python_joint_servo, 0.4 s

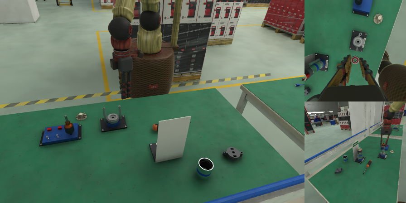R joints 24 10 29 99 1 42 47, 509 -213 187, 1 1 -100, -95 -31 -1, 28. Torso joints 244. Base. Camera 1233 -266 677, -77 20 -60, 22 98 4
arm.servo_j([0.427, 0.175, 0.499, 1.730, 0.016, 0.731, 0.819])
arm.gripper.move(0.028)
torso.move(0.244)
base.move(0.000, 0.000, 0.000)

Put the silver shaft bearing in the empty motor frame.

arm.servo_j([0.525, 0.314, 0.536, 1.642, 0.009, 0.641, 0.978])
arm.gripper.move(0.019)
